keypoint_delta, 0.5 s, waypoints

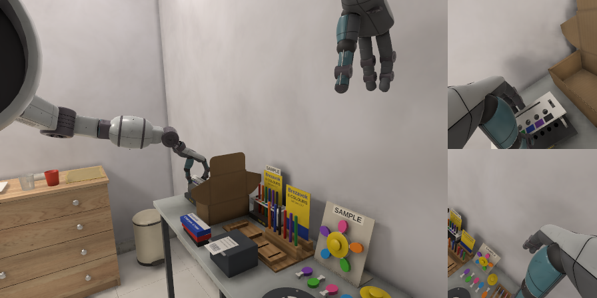R 253 -5 512, 0 100 0, 76 0 65, 119, tips 21 -14 152, 30 130 154, 6 130 155. L -148 422 1264, 0 100 0, -87 0 -49, 53, tips 21 -21 153, 30 -94 154, 6 -95 155. Base. Camera 542, -1 21 98, 100 4 0

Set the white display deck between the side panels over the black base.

R500500499 L501504498512500510486501495t501483497i500512498m499508498 B500500500
